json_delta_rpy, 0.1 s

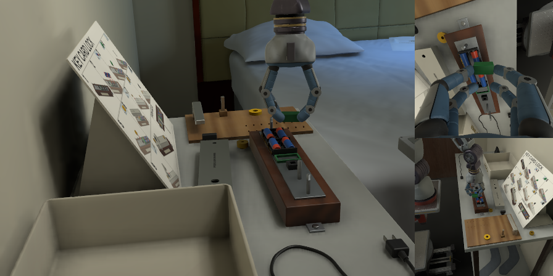R 634 -99 899, 2 13 -99, -98 21 1, 33, tips 19 -24 147, 18 25 147, -18 19 146, -18 -19 146. Camera 855 799 1205, -6 -93 -36, -99 9 -5

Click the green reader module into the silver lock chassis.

{"arm": {"position": {"x": 6.2, "y": 23.0, "z": -1.5}, "rotation": {"roll": 0.1, "pitch": -0.1, "yaw": 2.7}, "grip": 0.14}}
